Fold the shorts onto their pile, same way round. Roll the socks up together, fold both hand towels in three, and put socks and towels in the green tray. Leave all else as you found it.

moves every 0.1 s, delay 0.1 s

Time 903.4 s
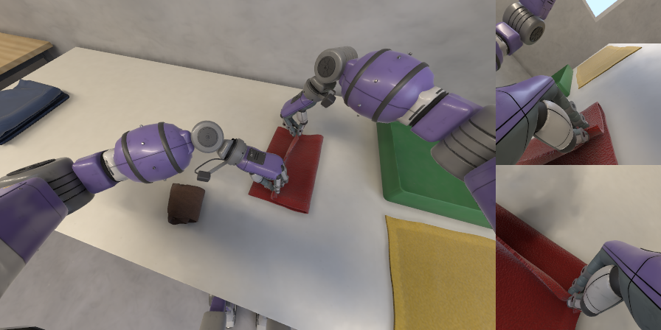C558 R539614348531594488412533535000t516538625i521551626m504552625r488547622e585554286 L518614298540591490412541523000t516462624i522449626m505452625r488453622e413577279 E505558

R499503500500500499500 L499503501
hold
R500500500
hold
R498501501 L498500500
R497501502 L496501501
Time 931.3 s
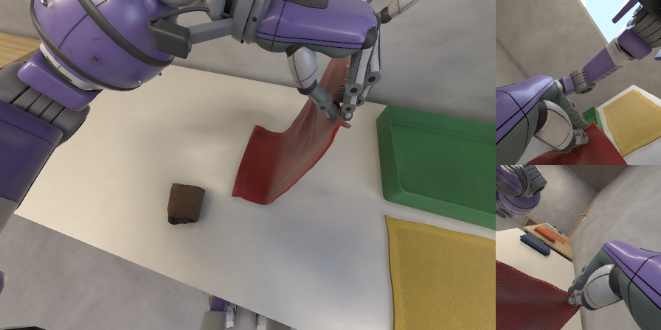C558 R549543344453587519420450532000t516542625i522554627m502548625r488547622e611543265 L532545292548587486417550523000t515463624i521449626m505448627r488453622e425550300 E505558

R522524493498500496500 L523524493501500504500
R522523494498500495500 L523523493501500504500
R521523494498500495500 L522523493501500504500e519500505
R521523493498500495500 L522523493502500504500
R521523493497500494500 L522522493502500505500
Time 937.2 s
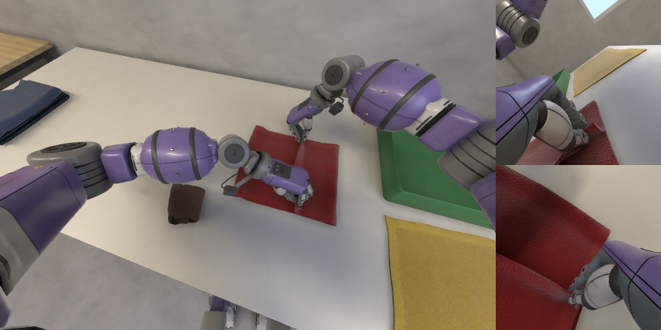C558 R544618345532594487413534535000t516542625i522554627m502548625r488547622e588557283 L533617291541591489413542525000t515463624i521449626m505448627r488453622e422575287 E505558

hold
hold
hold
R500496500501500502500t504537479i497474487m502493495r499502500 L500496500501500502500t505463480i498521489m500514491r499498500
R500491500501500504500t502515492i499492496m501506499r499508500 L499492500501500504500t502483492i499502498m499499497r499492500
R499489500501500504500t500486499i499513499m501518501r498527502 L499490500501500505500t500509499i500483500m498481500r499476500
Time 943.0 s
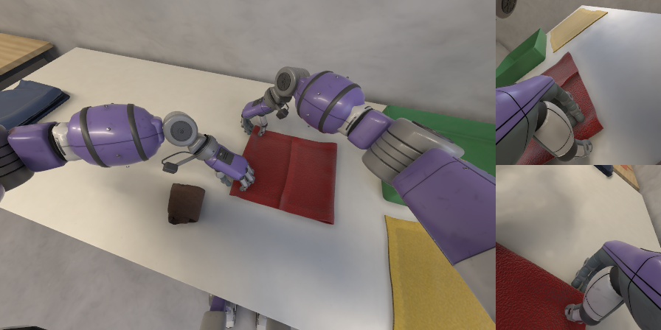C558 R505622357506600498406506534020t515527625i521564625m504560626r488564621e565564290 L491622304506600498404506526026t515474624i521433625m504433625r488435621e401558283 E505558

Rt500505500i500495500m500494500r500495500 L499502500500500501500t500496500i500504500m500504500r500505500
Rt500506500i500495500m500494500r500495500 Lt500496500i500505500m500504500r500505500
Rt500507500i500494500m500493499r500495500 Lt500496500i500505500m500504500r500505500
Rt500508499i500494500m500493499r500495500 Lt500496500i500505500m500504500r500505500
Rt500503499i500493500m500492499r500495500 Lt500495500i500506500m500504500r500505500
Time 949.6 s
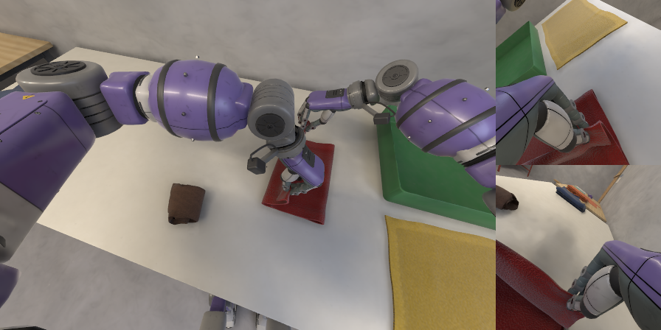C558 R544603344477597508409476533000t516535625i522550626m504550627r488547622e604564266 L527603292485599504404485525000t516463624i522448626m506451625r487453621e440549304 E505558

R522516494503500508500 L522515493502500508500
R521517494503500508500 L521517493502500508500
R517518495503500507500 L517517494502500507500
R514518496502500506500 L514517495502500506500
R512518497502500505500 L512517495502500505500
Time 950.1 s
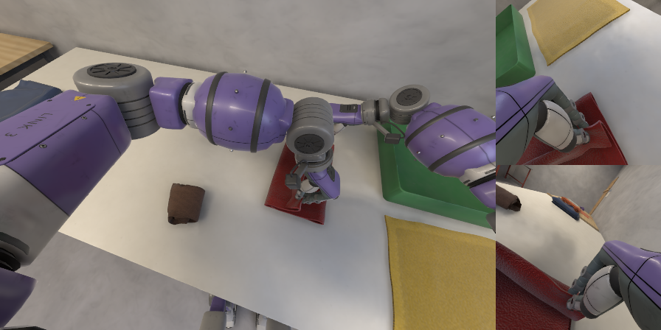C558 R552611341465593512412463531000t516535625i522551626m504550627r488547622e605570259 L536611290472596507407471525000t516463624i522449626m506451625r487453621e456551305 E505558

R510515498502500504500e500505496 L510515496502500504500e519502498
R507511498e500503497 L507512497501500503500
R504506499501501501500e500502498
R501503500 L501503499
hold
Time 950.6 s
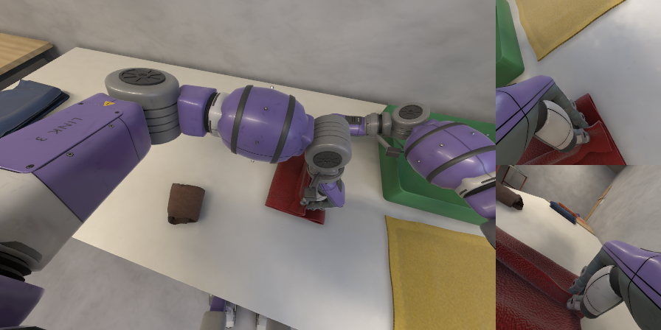C558 R555616340461591514414458531000t516535625i522551626m504550627r488547622e605571257 L539616288467594509409466525000t516463624i522449626m506451625r487453621e461552304 E505558

hold
R502501500 L504501498
R503501500 L507501497
hold
hold
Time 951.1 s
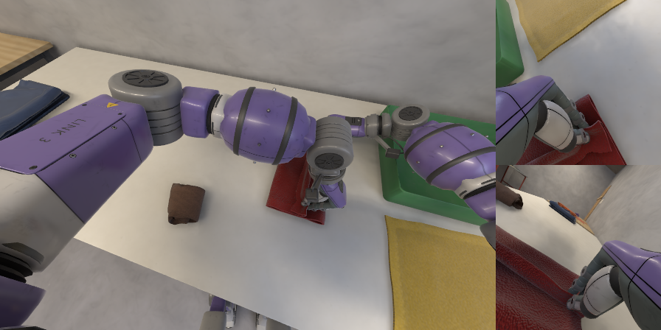C558 R556617340461591515415458531000t516535625i522551626m504550627r488547622e605572257 L541617288467594509409466525000t516463624i522449626m506451625r487453621e463552304 E505558

hold
R501498501500500499500t505543477 L501498500500499499500t505458477
R501495501499500498500t503534484i498483491m500492494r499505501 L501495499500499498500t503467485i498516492m499505496r500494501
R501492500499500497500t500508496i499503499m499511500r499518502 L501491499499500497500t500493497i499496499m499488500r499482502
R501490500499500496500t499485500i500522500m500522499r499530502 L501489499499500496500t499516500i500481501m498475501r498474502
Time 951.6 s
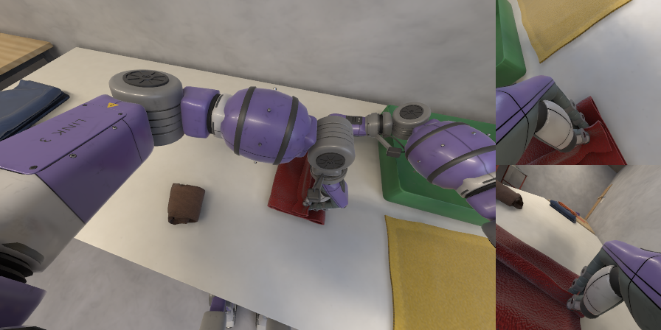C558 R556615340463592514414460531001t515535625i521552626m503551626r487550622e606570257 L541616288469595508408468524000t515463624i519447626m505450625r487451622e462552304 E505558

R501488500498500495500t500478500i501522500m501526500r500521499 L501488500499500495500t500523500i502478500m499478500r500478500
R501488500498500495500t500476500i501523498m501519498r501510498 L501488500499500494500t500525500i502477499m499482500r502488498
R501488499498501495500t500489500i500511499m500509499r501505498 L501488500499500494500t500512500i501488499m500492500r502492498
R501489499498501495500t500498500i500504500 L500489500498500495500t500503500i500496499
R501489500498501495500 L500489500498500495500
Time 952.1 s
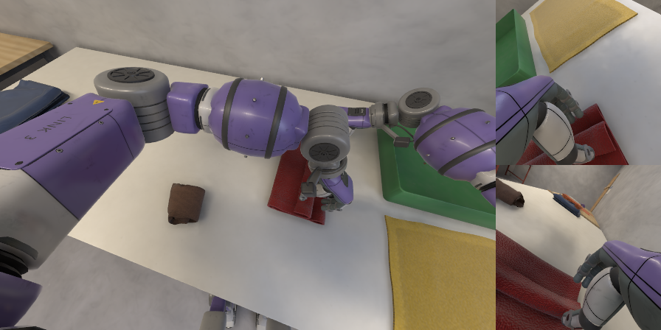C558 R557610340470595511411468533048t515515624i521577625m504578625r487574622e608566258 L542610287478597506406477525047t515485624i521422625m504423625r488426622e458552305 E505558

R501489500498501496500 L500490500499500495500
R501489500498501496500m500499500 L501490500499500495500t500499500
R501490500498501495500 L501490500498500495500
R501492500499501496500 L500492500498500496500
R500494500499501498500 L500495500499500497500
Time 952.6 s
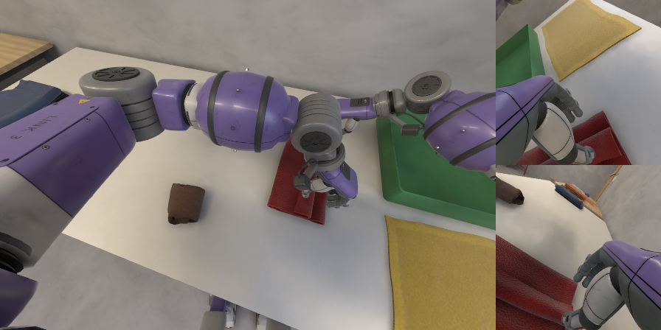C558 R558604340480598508409478536046t515516624i521578626m504577625r487578622e609561259 L542604287488599503404487525047t515484624i521422625m504422625r488422621e452552305 E505558

L501497500
L500499500
hold
hold
R499500499499500497500t500495500i500505500m500506500r500506500 L498500500499500497500t500506500i500495500m500494500r500494500
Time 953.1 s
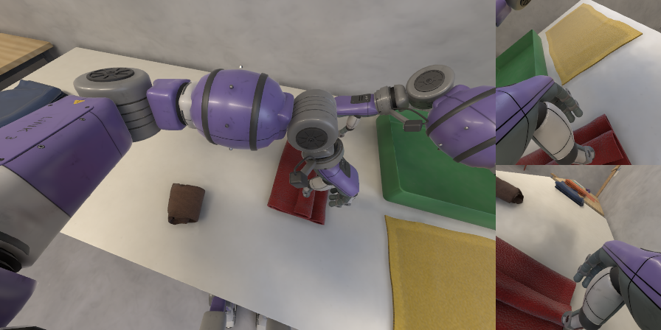C558 R558603339481598508409479537046t515516624i521578626m504577625r487578622e610561259 L543603287490599503404489526046t515484624i521422625m504422625r488422621e452552305 E505558

R497500499498499494500t500489500i500511500m500512500r500512500 L496501501498500494500t500512500i500489500m500489500r500489500
R495501500497499492500t500489500i500511500 L493502501498501490500m500489500r500489500
R494503500496499489500 L491504501497501488500
R494504499495499487500 L491506501496501487500e471514492
R494505499495499487500e494491515 L492507501496500488500
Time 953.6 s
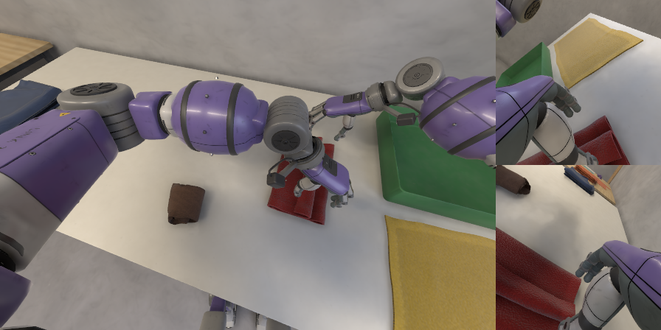C558 R557604339495600502407494536069t515505624i521589626m504589625r487589622e608559263 L540604287505600499404505527069t515495624i521412625m504411625r488410621e443556303 E505558

R494507499495499487500 L493508500497500488500
R496508499495499488500 L494509500497501489500
R496509498495499487500 L494511500497501490500
R497511498495499487500 L495512501497500490500
R496514498496498487500 L496514500497500491500
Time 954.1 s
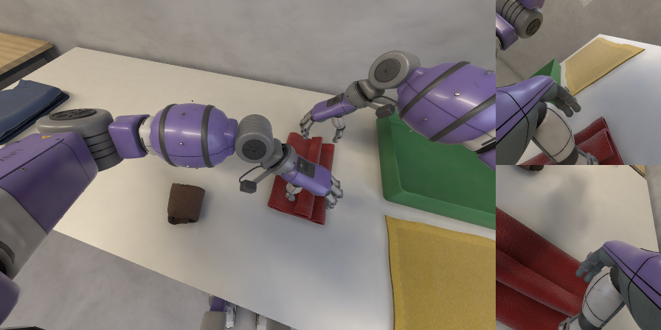C558 R555608338519598493408520534069t515505624i521589626m504589625r487589622e604556270 L537608287525596493407526527070t515496624i521411625m504411625r488410621e431564297 E505558

R497516498496498488500 L497516500498500493500
R498515499497499490500 L498515499498500494500
R499511500498500494500 L499511500499500496500
R499506499499500497500
L500502500
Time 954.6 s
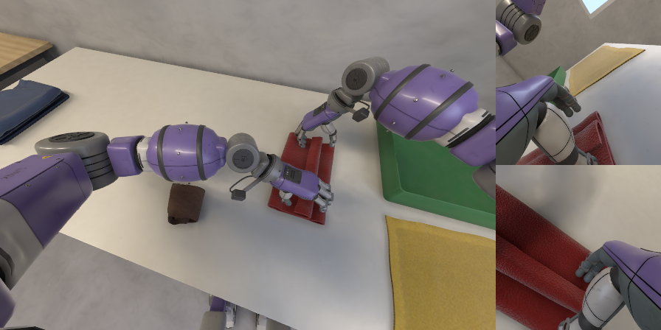C558 R554615337535593488412537530069t515505624i521589626m504589625r487589622e598557276 L537615287536593490411537526070t515496624i521411625m504411625r488410621e426571291 E505558

hold
hold
R502500499 L503500499
R505500498 L506500498
R509500497 L509500497
R512500497 L512500496
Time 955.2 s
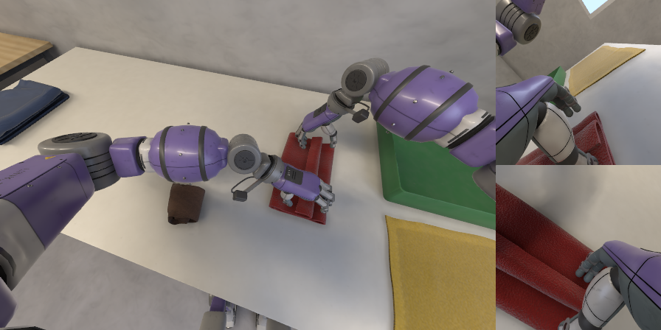C558 R555615336536593488412537530070t515505624i521589626m504589625r487589622e599557275 L538615287536593490411537526070t515496624i521411625m504411625r488410621e427572291 E505558

R513500496 L514499495
R513500496 L514500495
R513500496 L513500495
R514500496 L513500496e512500503
R513500495 L513500496e512499503
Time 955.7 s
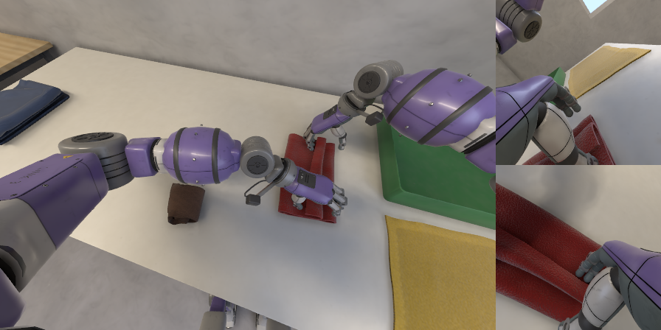C558 R563615334535593488412537530070t515505624i521589626m504589625r487589622e603556271 L545615284536593490411537526070t515496624i521411625m504411625r488410621e435573293 E505558

R513500495 L513500496
R513500496 L514500495
R512500496 L513500495
R511500497 L511500497
R507500498 L508500498
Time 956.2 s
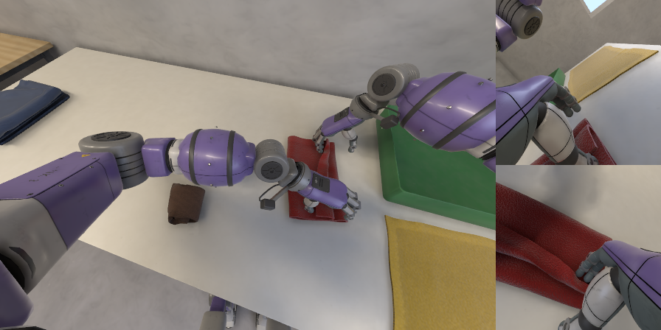C558 R570615332535593488412537530070t515505624i521589626m504589625r487589622e606556267 L552615282536593490411537526070t515496624i521411625m504411625r488410621e441574294 E505558

R503500499
hold
Lt500499500
hold
R501500500
R504500498499499500500
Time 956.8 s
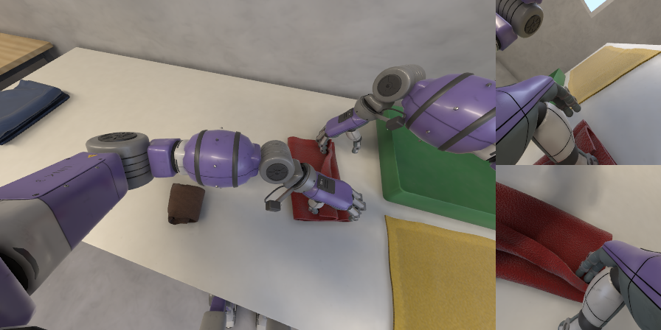C558 R571615332535593488412537530070t515505624i521589626m504589625r487589622e607555267 L554615282536593490411537526069t515495624i521411625m504411625r488410621e442574294 E505558

R508500496499498500500
R510499494500497500500 L500501499
R511499492500496500500
R509500489500496500500
R506500486500496500500 Lt500500501
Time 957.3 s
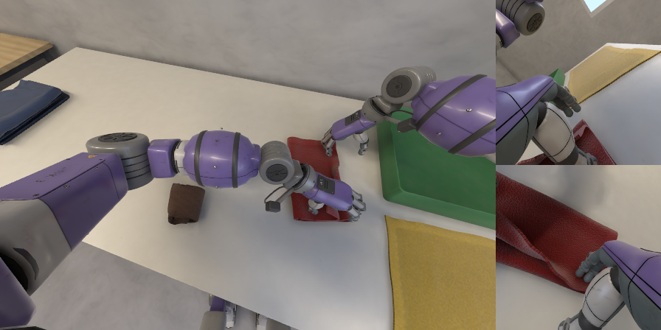C558 R575615329536593490411538526070t515505624i521589626m504589625r487589622e609555264 L554616281536593490411537526069t515495624i521411625m504411625r488410621e442575294 E505558

R502500484500496500500
R500500482500497500500
R499500480500497500500e510494487
R498500480500497500500 Lt500503500i500502501r500502500
R498500481500497500500 Lt500498500i500505501m500502500r500507500
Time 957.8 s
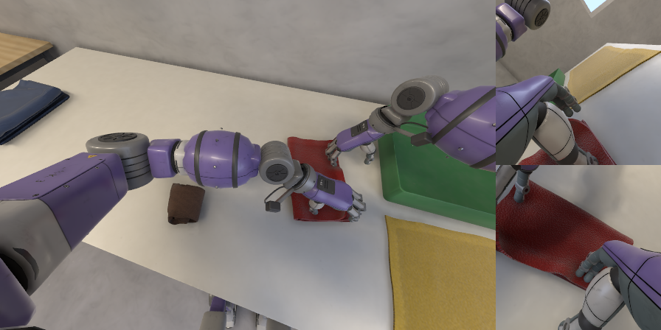C558 R576615319537593493410538520070t515505624i521589626m504589625r487589622e614553258 L554615281536593490411537526069t515495625i521411625m504411625r488410621e442574294 E505558

R499500481499497500500 Lt501492500i500508500m500503500
R499500481499497500500 Lt501485500i500510500m500505500
R499500482500497500500 Lt501485499i500509499m500505499r500503500
R499500483500498500500 Lt500491499m500506500r500505500
R499500484499498500500 Lt500496499i500506500m500508500r500510500
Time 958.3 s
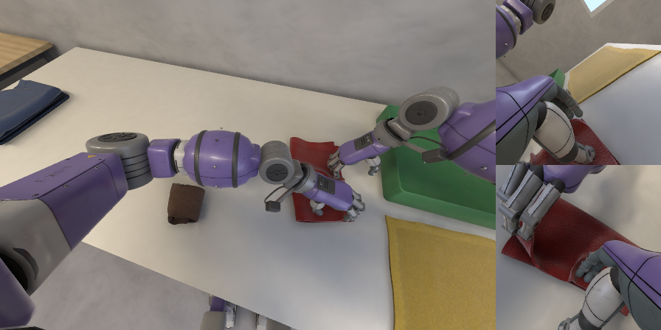C558 R575614309538593495409538515070t515505624i521589626m504589625r487589622e618551251 L554615281536593490411537526047t516482625i521423625m504416625r488418621e442574294 E505558

R498500488499498501500 Lt499507500i500495501m500502501r500499500
R499500491 Lt499513500i500488500m500494500r500491500
R499500495500499500500 Lt500515500i500485500m500490500r500487500
Lt500510500r500491500
Lm500496500
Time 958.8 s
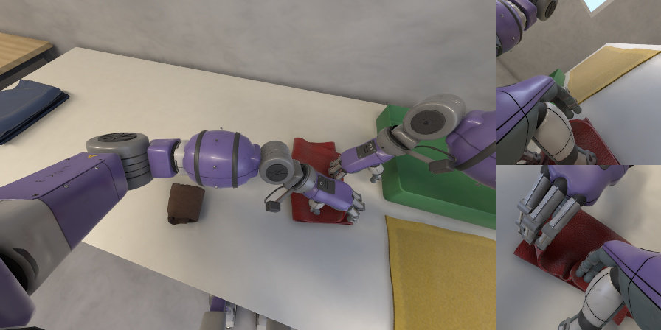C558 R575614304537593495408538512070t515505624i521589626m504589625r487589622e620550247 L554615281536593490411537526067t515494624i521412625m504412625r488412622e442575294 E505558

hold
Lt500502500
hold
R500500501
R500500504
R500500507
R500500511
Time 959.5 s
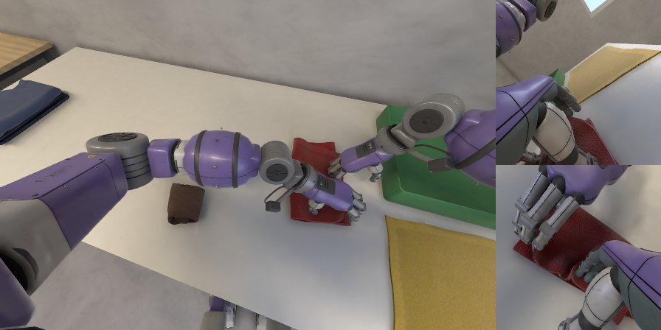C558 R575614306537593495408538512070t515505624i521589626m504589625r487589622e619550247 L554615281536593490411537526070t515496625i521411625m504411625r488410622e442575294 E505558

R500500513
R500500514
R500500514
R500500514 Lt500500499
R500500513
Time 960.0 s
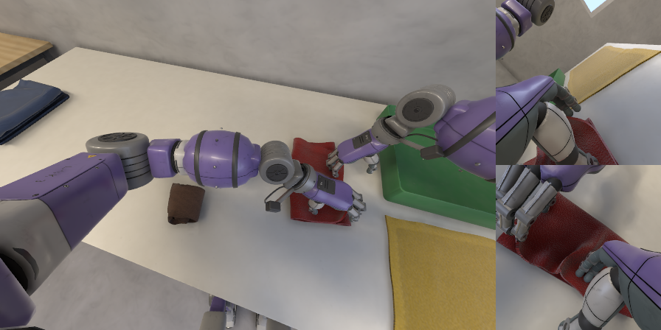C558 R575614312537593495408538512070t515505624i521589626m504589625r487589622e617552252 L554615281536593490411537526070t515496625i521411625m504411625r488410622e442574294 E505558

R500500510
R500500506
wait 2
Lt500500501
hold
R501499501500500501500t500506500i500496500m500495500r500495500
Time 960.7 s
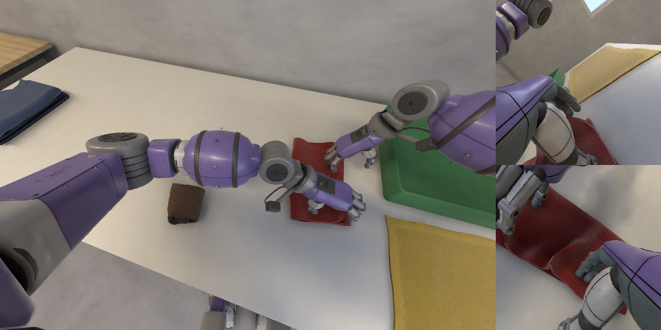C558 R575614316537593495408538512070t515505624i521589626m504589625r487589622e615553255 L554615281536593490411537526070t515496624i521411625m504411625r488410622e442575294 E505558

R502497502501501504500t500512500i500490500m500489500r500490500
R503495504501503508500t500513500i500489500m500488500r500488500
R503494505502503512500t500510500i500489500m500490500r500490500
R504494506503503514500t500508499i500496499m500498500r500495500
R505495507503504515500t500498500i500498500m500499500
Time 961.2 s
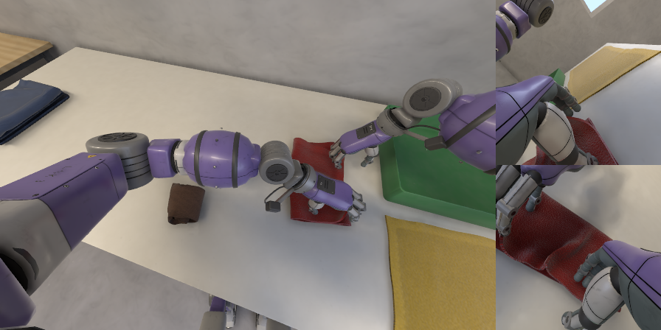C558 R575612318524597496404525516043t515518624i521577626m504576625r487577622e617552252 L554615281536593490411537526070t515496625i521411625m504411625r488410622e442575294 E505558

R506496508503504516500t500500499i500498500m500499500r500499500
R505500508503504517500t501513498i500490499m500494499e502501493
R505503509504504517500t500501500i500499500m500499500
R506504510504503517500t500506500i500497500m500498500 Lt500501500
R505506509504503516500t499493502i500504501m500502501
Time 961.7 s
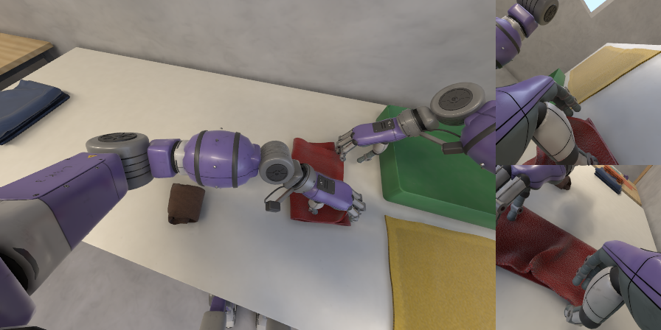C558 R577612323494600501403494524033t516524623i521571625m504573625r487575622e617555249 L554616281536593490411537526070t515496625i521411625m504411625r488410622e442575294 E505558

R504508508505503516500i500502500
R502511508505503516500t500496500
R501515507505504517500
R498515506505503515500
R492511505503502509500
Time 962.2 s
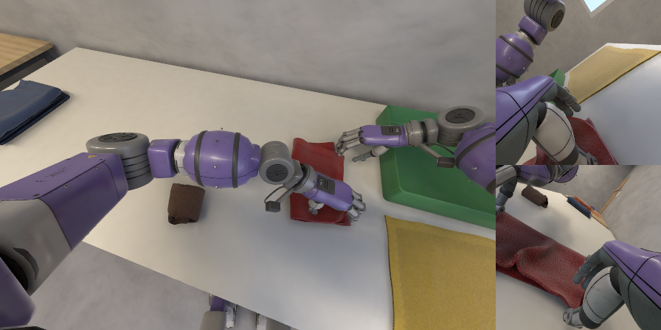C558 R577617327465593511411463528040t515520624i521574625m504575625r487575622e614564249 L554616281536593490411537526070t515496625i521411625m504411625r488410622e442575294 E505558

R486505505
R484501505
R487500504500500500500 Lt501500499
hold
hold
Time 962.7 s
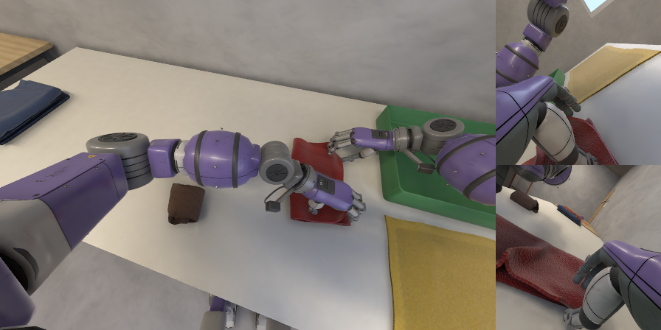C558 R571619330460591513414458528040t515520624i521574625m504575625r487575622e612566250 L554616281536593490411537526070t515496624i521411625m504411625r488410622e442575294 E505558

hold
Lt500501500
Rt500505500i500495500m500495500r500495500
R502499499
R503499499m500495500r500495500 Lt500500501
R503498499t500503500i500495500m500494500r500495500
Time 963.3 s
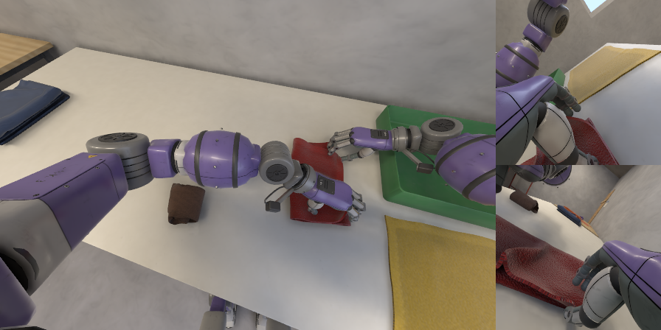C558 R571619329460591513414458528032t515524624i521570625m504570625r487571622e612566250 L554616281536593490411537526070t515496624i521411625m504411625r488410622e442575294 E505558

R503498499t500503500m500495500r500495500 Lt499500501
R503498499i500495500m500494500r500495500
R503499499t500503500i500495500m500494500r500494500
R503499499t500503500i500495500m500494500r500495500
R503498499t500503500i500495500m500494500r500494500
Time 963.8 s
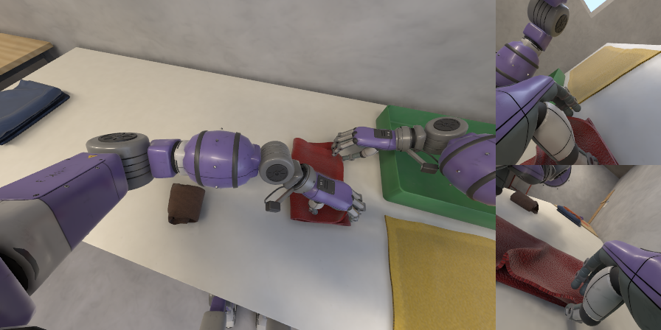C558 R573618329460591513414458528019t516528624i521563625m504561626r487562622e613565249 L554616281536593490411537526070t515496625i521411625m504411625r488410622e442575294 E505558

R503498499t499504500i500495500m500494500r500494500
Rt499504500i500495500m500494500r500494500e502496500
R501499500t500504500i500495500m500494499r500494500 Lt500501499
Rt500504500i500495500m500494499r500494500
R500500500t500504500i500495500m500494500r500494500
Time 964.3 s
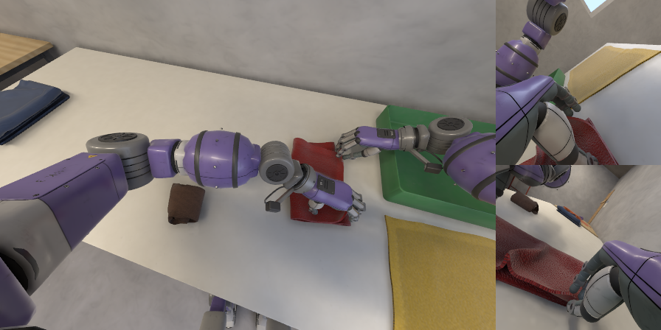C558 R574617329460591513414458528006t515533624i521555626m504552625r487554622e613564249 L554616281536593490411537526070t515496624i521411625m504411625r488410622e442575294 E505558

Rt500504500i500494500m500495500r500494500
Rt500504500i500494499m500496500
Rt500505500i500494499
Rt500506500
Rt500507500
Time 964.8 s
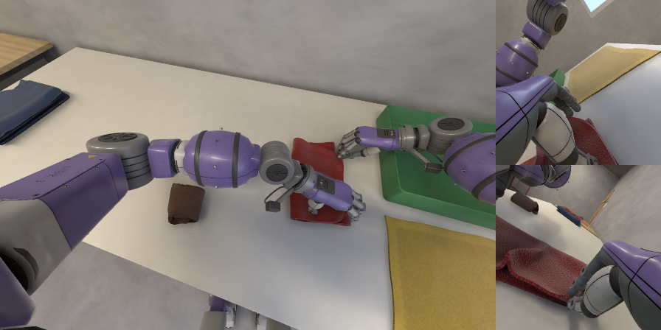C558 R574617329460591513414458528000t515536625i522551626m504547625r487548622e613564249 L554616281536593490411537526070t515496624i521411625m504411625r488410622e442575294 E505558

Rt501508498i499495498m501498499
Rt503525490i498486494m501494497
R499498501t506539480i497478489m501490494
R498495503500500499500t507544475i497475486m501489493 Lt500500501
R496491505500499498500r500499500
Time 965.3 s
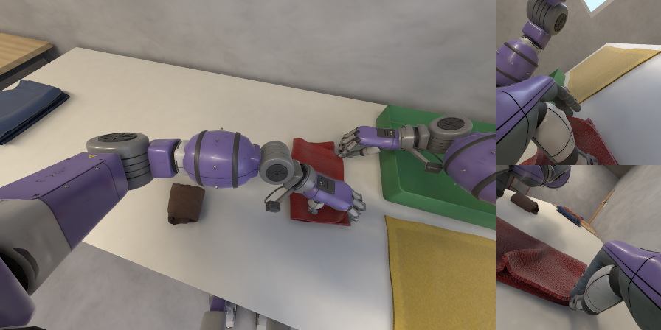C558 R574617329460591513414458528000t513538625i519548625m505543624r487548622e613564249 L554616281536593490411537526070t515496624i521411625m504411625r488410622e442575294 E505558

R494487507499499498500
R490485509499498498500t507536478i497481488
R488486511499497497500
R484486512499497496500 Lt500500499
R481488511499498496500t503507498i499500500m500500499r500504500
